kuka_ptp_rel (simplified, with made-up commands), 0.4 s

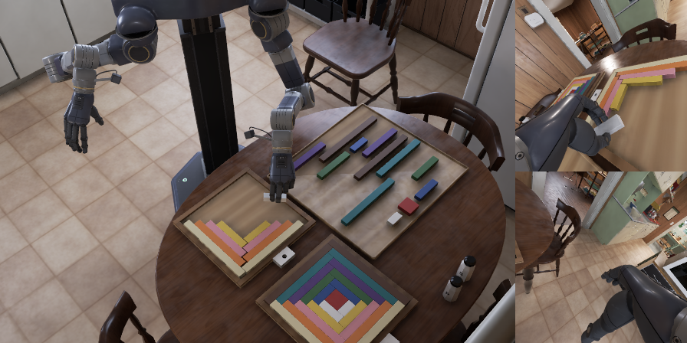R joints 100 75 -55 129 70 -102 43, 332 -401 264, 0 0 -100, 88 -48 0, 96, tips 15 -12 123, 21 106 124, 4 106 125, -13 107 122, -28 104 102. L joints 36 25 -54 102 16 -69 14, 540 114 71, 16 -10 -98, -96 21 -18, 18, tips 15 -30 124, 24 -64 125, 7 -64 125, -10 -43 56, -22 -42 51. Torso joints 514. Base. Camera 1575 -97 1434, -64 10 -76, 21 98 -5

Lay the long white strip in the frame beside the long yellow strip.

R: PTP_REL {A1 -0.01, A2 0.04, A3 0.06, A4 -0.02, A5 0.06, A6 -0.02, A7 0.00}
L: PTP_REL {A1 -2.19, A2 5.09, A3 -1.00, A4 -7.19, A5 14.78, A6 8.52, A7 -13.73}
L: GRIP(3.4)
